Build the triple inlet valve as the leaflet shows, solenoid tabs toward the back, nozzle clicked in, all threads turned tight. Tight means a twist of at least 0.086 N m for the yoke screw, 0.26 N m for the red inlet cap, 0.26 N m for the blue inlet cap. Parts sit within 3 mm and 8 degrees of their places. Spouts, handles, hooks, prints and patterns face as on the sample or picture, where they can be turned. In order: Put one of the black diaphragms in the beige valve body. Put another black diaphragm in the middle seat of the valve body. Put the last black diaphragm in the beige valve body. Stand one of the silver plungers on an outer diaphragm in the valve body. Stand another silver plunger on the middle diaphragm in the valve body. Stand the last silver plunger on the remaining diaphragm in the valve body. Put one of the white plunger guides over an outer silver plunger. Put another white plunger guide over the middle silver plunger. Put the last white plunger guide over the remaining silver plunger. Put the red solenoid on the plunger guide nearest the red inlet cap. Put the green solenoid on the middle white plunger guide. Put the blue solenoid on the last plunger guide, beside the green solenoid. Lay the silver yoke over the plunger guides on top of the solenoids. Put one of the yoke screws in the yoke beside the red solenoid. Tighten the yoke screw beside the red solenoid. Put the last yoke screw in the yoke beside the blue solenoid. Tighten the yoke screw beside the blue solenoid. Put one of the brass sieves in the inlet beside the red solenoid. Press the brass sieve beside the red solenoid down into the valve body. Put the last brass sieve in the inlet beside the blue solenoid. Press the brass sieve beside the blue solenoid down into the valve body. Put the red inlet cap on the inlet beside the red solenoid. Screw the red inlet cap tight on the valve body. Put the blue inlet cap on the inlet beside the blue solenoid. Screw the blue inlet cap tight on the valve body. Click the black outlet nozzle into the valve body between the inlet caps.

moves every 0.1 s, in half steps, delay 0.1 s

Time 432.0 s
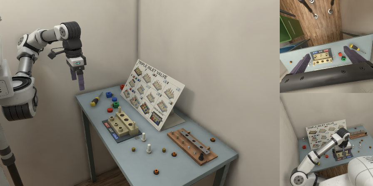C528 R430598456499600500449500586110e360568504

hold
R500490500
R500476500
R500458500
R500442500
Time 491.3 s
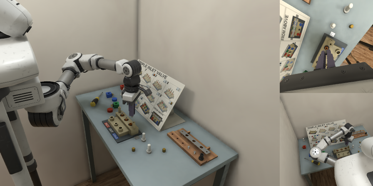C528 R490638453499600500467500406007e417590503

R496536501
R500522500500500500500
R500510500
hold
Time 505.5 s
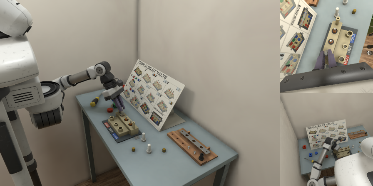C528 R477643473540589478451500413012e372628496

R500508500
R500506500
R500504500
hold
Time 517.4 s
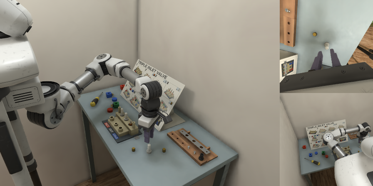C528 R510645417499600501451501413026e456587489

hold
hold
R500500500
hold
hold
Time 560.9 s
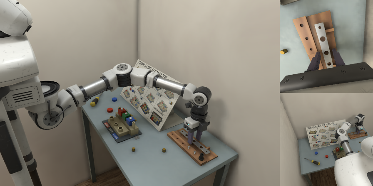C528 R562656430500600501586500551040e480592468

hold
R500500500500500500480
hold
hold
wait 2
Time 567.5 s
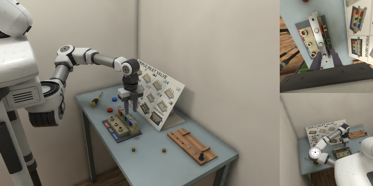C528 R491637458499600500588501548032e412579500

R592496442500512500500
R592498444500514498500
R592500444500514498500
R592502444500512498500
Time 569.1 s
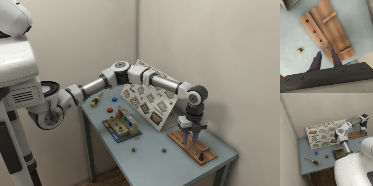C528 R554651420500600501598500519032e479590469

hold
hold
hold
R500510502500500500491
R500520502
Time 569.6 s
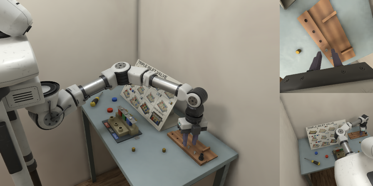C528 R554652420500600501598500519032e479590469

R500522502
R502514502
hold
R500502500
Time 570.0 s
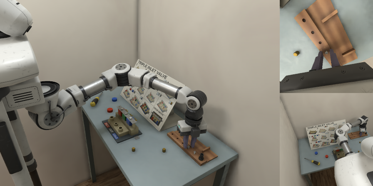C528 R554656420500600501598500519023e479592470

hold
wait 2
R500500500500500500485
hold
hold
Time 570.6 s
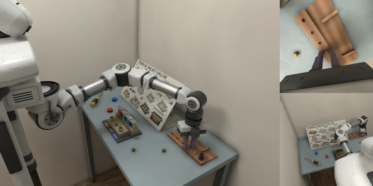C528 R554656420500600501598500519014e479592470

hold
R500500500500500500497
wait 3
R500488500
R498478502
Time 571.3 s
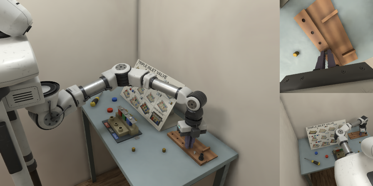C528 R554656420500600501598500519009e479592470

R486472510500498500500
R472472521500496500500
R450472538498492500500
R429472552498486500500
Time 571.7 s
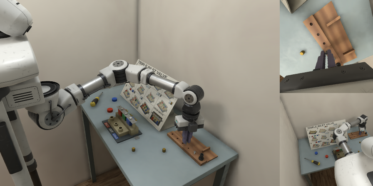C528 R550650423500600501598500521009e476589472

R417472562500484502500
R411472565500484502500e415480562
R410472567500484502500e408480558
R408474569500484502500e403478551
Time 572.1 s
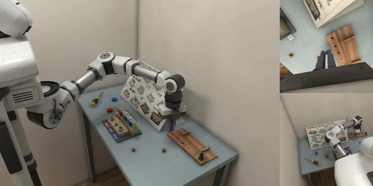C528 R532644436500600500595500532009e460584485

R409474567500484502500e398482546
R410476567500484500500e395486540
R410476567500482502500e392488533
R408476569500482502500
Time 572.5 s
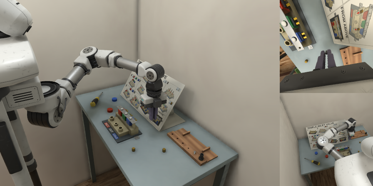C528 R513639450500600500590500543009e438580495

R408478569500484502500
R410480569500484502500
R410482567500484502500
R410484567500484500500e386506499
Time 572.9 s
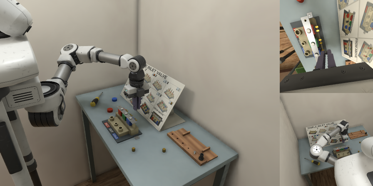C528 R491634466500600499583501555009e407578500

R415490564500484500500e396510493
R424498557500486502500e408516491
R443512544502490502500
R460524529502492502500
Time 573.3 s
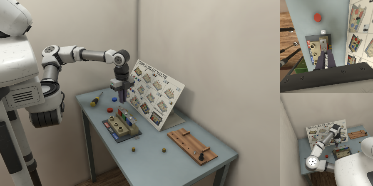C528 R476633477500600499578501563009e391580499

R479526514
R493520505
R500512502500500500500
hold
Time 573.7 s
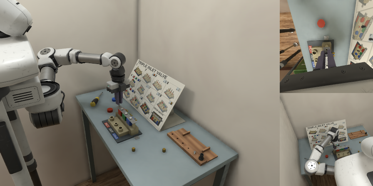C528 R472638480499600500576501565009e384583498

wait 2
R502502500
R504504501
R502504500
R500504500
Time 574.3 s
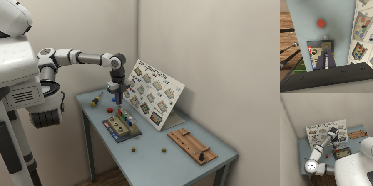C528 R473638480499600500576501565009e385583498

R500504500
R500506500
hold
hold
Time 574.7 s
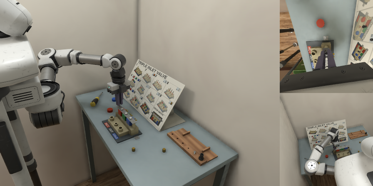C528 R473639480499600500576501565009e385583498

hold
hold
hold
R498500500
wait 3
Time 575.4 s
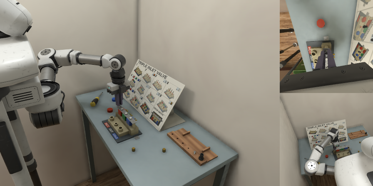C528 R472639480499600500576501565009e385583498

hold
R502502500
R502506500
R500508500
R500508500
R500506500
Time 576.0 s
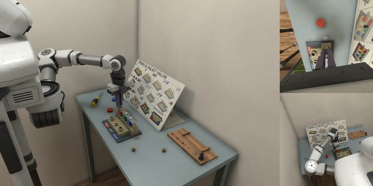C528 R472640480499600500576501565009e385584498

R500506500
R500508500
R500506500
hold
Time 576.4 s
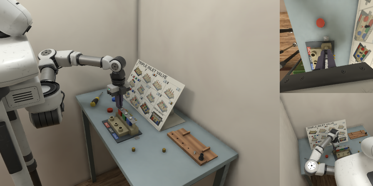C528 R472642480499600500576501565009e385584499

hold
hold
R502504500500546498500
R502504500500594498500
R502504500500616498500
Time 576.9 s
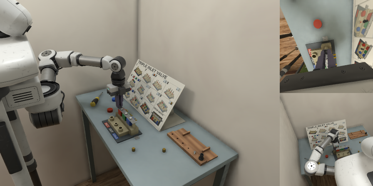C528 R472642480499600500588501547009e385586499

R502504500500618500500e508548514
R500504500500618500500
R500504500500618498500
R500504500500618498500e502516502
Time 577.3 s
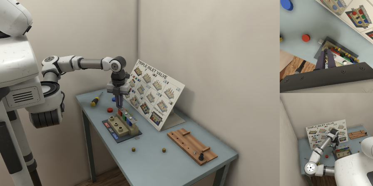C528 R473642480499600500594501465009e386594501

R500502500500618500500e500500500
R500502500500618500500
R500502500500618500500e500502500
R500502500500616500500e496494499
